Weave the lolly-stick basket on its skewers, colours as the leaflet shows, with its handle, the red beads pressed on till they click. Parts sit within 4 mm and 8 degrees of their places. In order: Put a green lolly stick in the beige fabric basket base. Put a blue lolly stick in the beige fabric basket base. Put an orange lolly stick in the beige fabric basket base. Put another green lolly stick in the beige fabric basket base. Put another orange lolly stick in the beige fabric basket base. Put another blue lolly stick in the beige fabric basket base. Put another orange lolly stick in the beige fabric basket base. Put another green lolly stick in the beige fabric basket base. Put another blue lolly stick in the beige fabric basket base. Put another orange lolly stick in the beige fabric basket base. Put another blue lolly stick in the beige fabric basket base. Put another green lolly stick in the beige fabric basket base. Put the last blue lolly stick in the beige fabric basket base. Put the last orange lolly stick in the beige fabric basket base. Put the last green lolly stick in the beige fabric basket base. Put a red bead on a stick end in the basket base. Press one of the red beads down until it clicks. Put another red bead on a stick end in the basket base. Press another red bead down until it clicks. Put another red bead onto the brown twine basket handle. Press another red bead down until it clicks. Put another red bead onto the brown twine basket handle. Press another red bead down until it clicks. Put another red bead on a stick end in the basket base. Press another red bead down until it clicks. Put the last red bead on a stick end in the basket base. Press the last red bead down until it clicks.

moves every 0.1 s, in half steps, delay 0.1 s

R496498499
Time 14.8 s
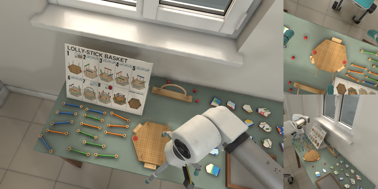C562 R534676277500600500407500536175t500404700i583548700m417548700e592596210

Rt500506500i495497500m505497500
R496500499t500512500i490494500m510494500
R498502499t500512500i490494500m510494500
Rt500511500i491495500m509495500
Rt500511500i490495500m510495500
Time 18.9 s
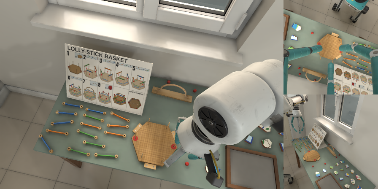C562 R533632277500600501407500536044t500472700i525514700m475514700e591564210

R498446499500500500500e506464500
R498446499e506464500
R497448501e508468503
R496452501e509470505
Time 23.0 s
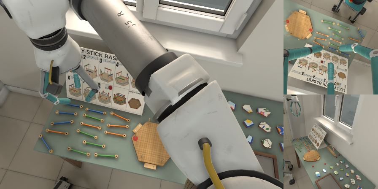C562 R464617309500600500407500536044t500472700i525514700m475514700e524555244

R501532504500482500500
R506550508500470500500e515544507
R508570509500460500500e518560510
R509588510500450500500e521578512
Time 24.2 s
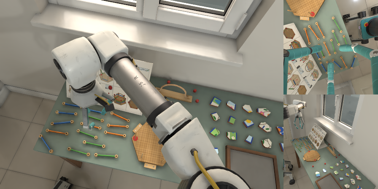C562 R469664310499600499415498448044t500472700i525514700m475514700e531593246

R507646462502414501500e510616457
R503638459503418499500e507608454
R503626454503422499500e504596451
R501614454503430499500e505584449
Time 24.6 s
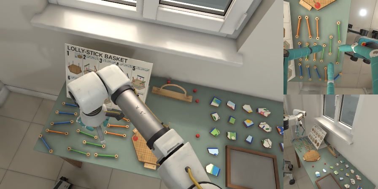C562 R471688305498600499448498415044t500472700i525514700m475514700e532611240

R503600454503438499500e502572450
R502586458503446499500e501562454
R500570464503454499500e499550460
R498552470501464498500e498540468
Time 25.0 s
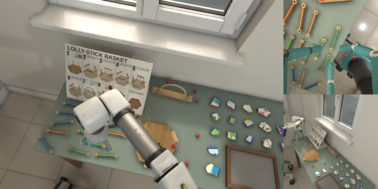C562 R472704298499600500480499402044t500472700i525514700m475514700e532622233

R499536478501474498500
R498520487
R498508493
hold
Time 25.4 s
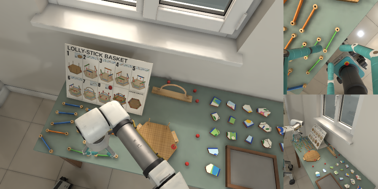C562 R472711295500600500494500400044t500472700i525514700m475514700e532625230

hold
hold
R497522497t500506500i495497500m505497500
R497548497
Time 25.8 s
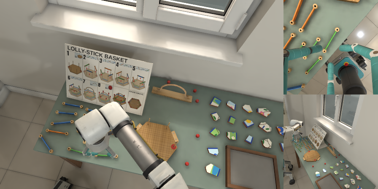C562 R472711294500600500494500400042t500473700i524514700m476514700e532626230

R497578497t500506500i495497500m505497500
R498596499t500506500i495497500m505497500
R499602497t500506500i495497500m505497500
R499602497t500506500i495497500m505497500
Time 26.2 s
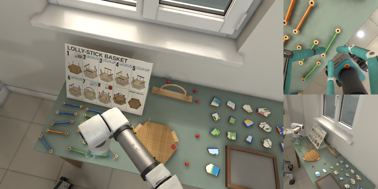C562 R472726294500600499494499400024t500482700i516510700m484510700e529631230

R497586497t500506500i495497500m505497500
R498570499t500506500i495497500m505497500
R498550499t500506500i495497500m505497500
R498536499t500506500i495497500m505497500
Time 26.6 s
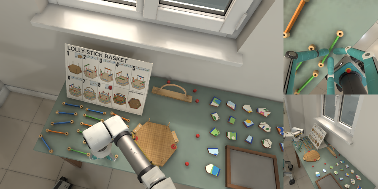C562 R472738294500600499494499400009t500490700i510506700m490506700e526637230

R498520499t500506500i495497500m505497500
R498512499t500501500i495497500m505497500
Rt500501499i495496499m500498499
R498504499t500515494i487490493m514490493
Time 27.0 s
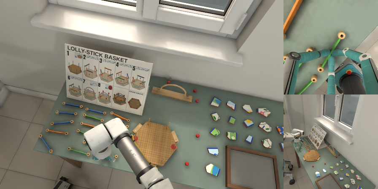C562 R472741294500600500494500400004t500491701i505505700m494505700e525638230

R496502499t500528488i474483485m528483485
R496502499t500536482i464476476m538476476
R497500497
R499498497m537476476
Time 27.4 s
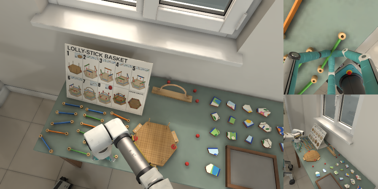C562 R472742294500600500494500400000t500494699i503505699m496505699e525638230

R499496497t500533484i464476476
R498492499
R498480499
R497462501
R501438503500492500500
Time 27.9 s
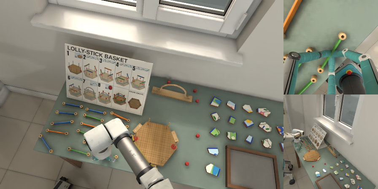C562 R472740294500600500494500400000t500495699i503505699m496505699e526637230

R505418504500484500500
R511404510500472500500
R520398515499462497500
R533400526499456497500
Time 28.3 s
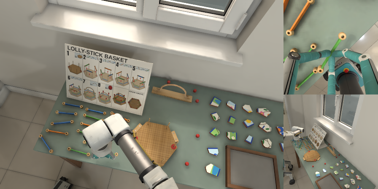C562 R473728295500600500504500400000t500495699i503505699m496505699e529631230

R543406534498454499500
R557420543498452499500
R568432549498452499500
R576448556498452499500
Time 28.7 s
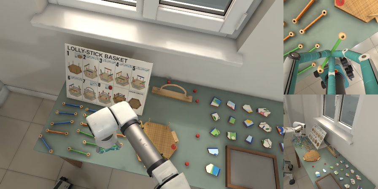C562 R481714301501600500530499404000t500495699i503505699m496505699e532623231

R581462559498452499500
R584476563498452499500
R586486563500452500500
R586492563501452498500
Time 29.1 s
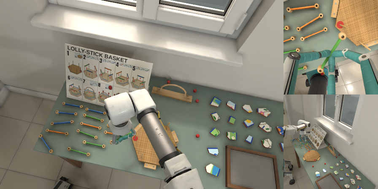C562 R494708310501600498554498416000t500495699i503505699m496505699e533619233

R586496563501454498500
R581498559501464498500
R571502552501474498500
R551510536
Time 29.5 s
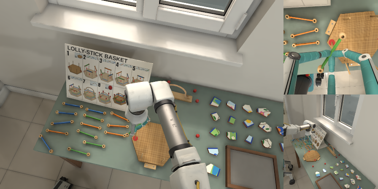C562 R508708320501600498572498431000t500495699i503505699m496505699e531618238

R531516521
R511514510
R503508503
hold
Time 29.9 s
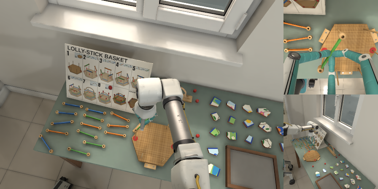C562 R514710324502600499575498434000t500495699i503505699m496505699e530619240

hold
hold
hold
R497500497500498500500
R497504497
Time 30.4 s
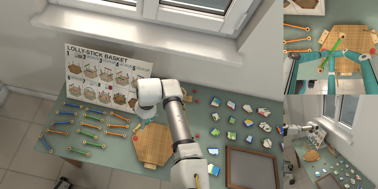C562 R514711324502600499575498434000t500495699i503505699m496505699e530619240

R497508497
R497510497500498500500
R496510499
R498510499
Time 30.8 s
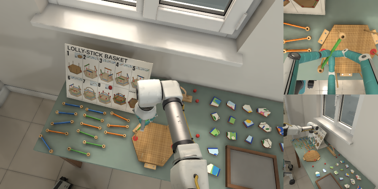C562 R514712324502600499576498435000t500495699i503505699m496505699e530619240

R498512499
R498512499
R498512499
R496510499
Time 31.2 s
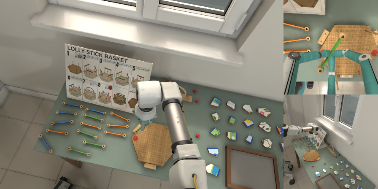C562 R514715324502600499576498435000t500495699i503505699m496505699e529621240

R496510499
R496510499
hold
hold
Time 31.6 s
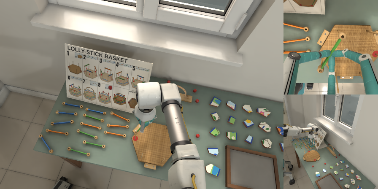C562 R514717324502600499576498435000t500495699i503505699m496505699e529621240

hold
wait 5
R496512499
R496532499
R496558499
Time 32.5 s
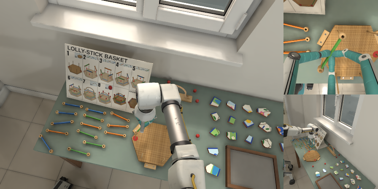C562 R514718324502600499576498435000t500495699i503505699m496505699e528622240

R496574499
R496580499
R497576497
R497562497
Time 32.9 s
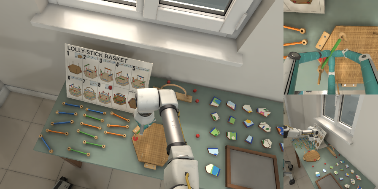C562 R514730324502600498576498435000t500495699i503505699m496505699e525628242

R499546497
R496526499
hold
hold
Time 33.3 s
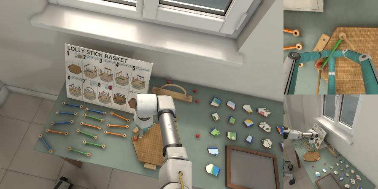C562 R514737324502600499576498435000t500495699i503505699m496505699e523631243

Rt500532484
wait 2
R499500497t500517493i481487490m520487490
Rt500500501i500500501m500500501
Rt500499500i501500500m499500500
Rt500499500i501500500m499500500
R498498499t500499499i501500499m499500499
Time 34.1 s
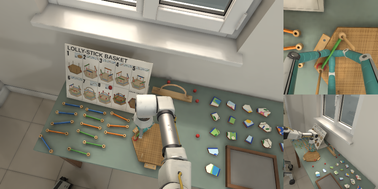C562 R514738324502600499576498435004t500492699i505507700m494507700e523631243

R498492499t500498499i502501499m498501499
R498474499t500491500i509503500m493503500
R498452499t500488500i513504500m489504500
R498426499t500492500i509503500m492502500
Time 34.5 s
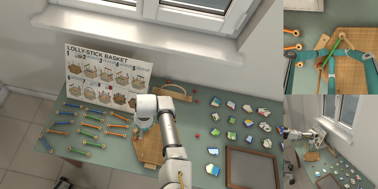C562 R514735324502600499576498435021t500483699i514509699m487509699e524629242

R492408504500502500500i503501500e522456497
R473406523500510500500
R449416544500522500500
R430442563500532500500
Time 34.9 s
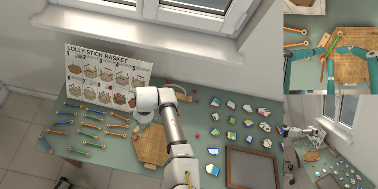C562 R511721327502600499573498432027t500480699i517511699m483510699e526623244

R421464570500540500500
R419482572500544500500
R415492568500546500500
R411496563500548500500
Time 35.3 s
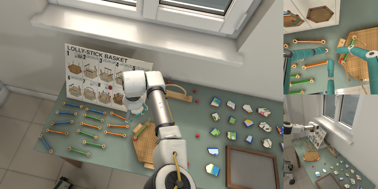C562 R498717339501600499555498417027t500480699i517510699m483510699e518623255

R405496556500548500500
R400496546503548499500
R397496537503546499500
R394496525503546499500
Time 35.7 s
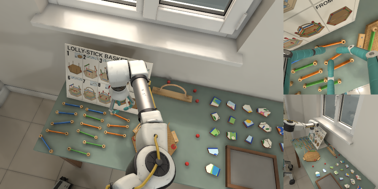C562 R483717347501600499531498405027t500480699i517510699m483510699e508625265

R391498516502546501500
R389502509502548501500
R391512505502548501500
R399532504502548501500
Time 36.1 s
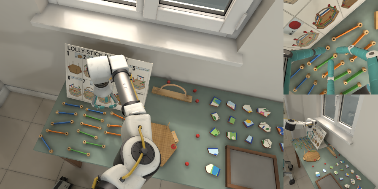C562 R466718350501600499505499400027t500480699i517510699m483510699e501627270

R413552502502546501500
R434570501500536500500
R456576500500526500500
R475570498
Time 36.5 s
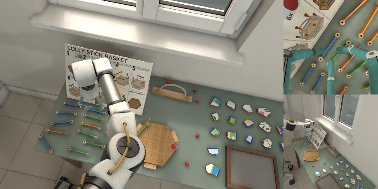C562 R454728350500600499483499401027t500480699i517510699m483510699e492632273

R488554498502508501500
R494532498
hold
hold
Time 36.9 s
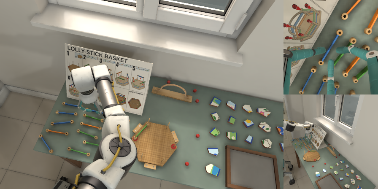C562 R453735350500600500480500402027t500480699i517510699m483510699e489635273

hold
hold
R500514500t500501500i498498500m501499500
R502528501501500498500t500503500i496497500m503498500
R500534500
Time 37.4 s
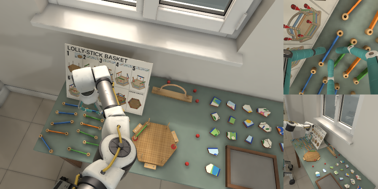C562 R453737350500600500480500402023t500481699i515509699m484509699e488636273

R500530500t500503500i496498500m503498500
R498520499t500503500i496498500m503498500
Rt500503500i496498500m503498500
R498504499t500503500i496497500m503498500
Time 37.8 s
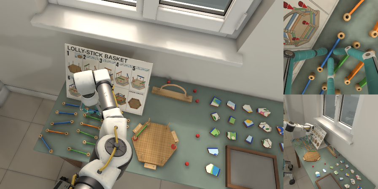C562 R453741350500600500480500402014t500485699i510506699m488507699e486638273

R499502497t500503500i496497500m503498500
R499502497t500503500i496497500m503498500
Rt500503500i496498500m503498500
Rt500499500i496498500m503498500
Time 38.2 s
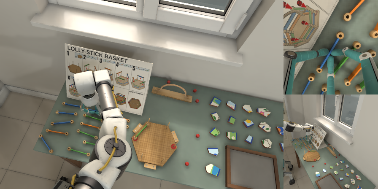C562 R453742350500600500480500402005t500489699i505503700m492504699e486638273

R498494499i501500500m503498501
R498480499m504498500
R499460497t500499501m505498500
R503434492t500511496i484491493m514492493
